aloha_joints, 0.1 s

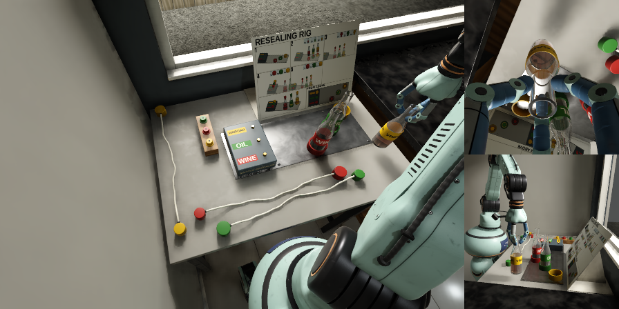R joints 55 31 88 4 58 -147, 314 -447 195, -1 -1 -100, 0 100 -1, 21, tips 0 -18 146, 17 10 146, -15 9 146. Torso joints 311. Base. Head -17 59. Camera 35 191 698, 49 -15 -86, -29 -96 0
[0.956, 0.540, 1.542, 0.074, 1.009, -2.564, 0.15, 0.000, -0.018, 0.146, 0.017, 0.010, 0.146, -0.015, 0.009, 0.146, 0.311, 0.000, 0.000, 0.000, -0.289, 1.029]

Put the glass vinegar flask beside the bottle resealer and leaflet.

[0.872, 0.583, 1.429, 0.072, 1.070, -2.476, 0.04, 0.000, -0.006, 0.140, 0.002, 0.000, 0.138, 0.000, 0.001, 0.138, 0.311, 0.000, 0.000, 0.000, -0.290, 1.028]
